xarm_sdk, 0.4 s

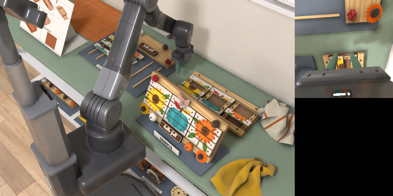R 585 135 87, 0 -1 -100, 99 13 0, 40. Base. Camera -300 -776 1229, 41 55 -73, 79 -61 -2
arm.set_servo_cartesian([584.9, 135.1, 87.3, -179.9, 0.5, 97.7])
arm.set_gripper_position(308)
base.move(0.0, 0.0, 0.0)

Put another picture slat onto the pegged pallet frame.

arm.set_servo_cartesian([534.3, 223.5, 86.8, -179.9, 0.6, 97.2])
